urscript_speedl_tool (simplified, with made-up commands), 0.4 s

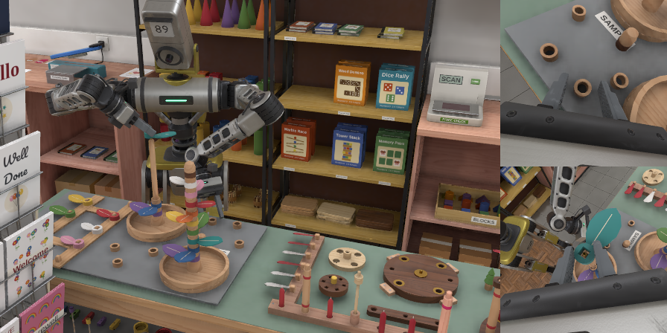R -292 602 1546, 65 69 32, 44 0 -90, 31. L -119 903 1572, 27 69 -68, -93 0 -37, 48. Base. Camera 1800, 0 42 91, 100 0 0

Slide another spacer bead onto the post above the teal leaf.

right: speedl(in_tool([-0.034, -0.003, 0.037, 0.00, 0.00, 0.00]), a=5)
right: rq_move(252)
left: speedl(in_tool([-0.011, 0.000, 0.009, 0.00, 0.00, 0.00]), a=5)
left: rq_move(255)
set_base([0.000, 0.000, 0.000])
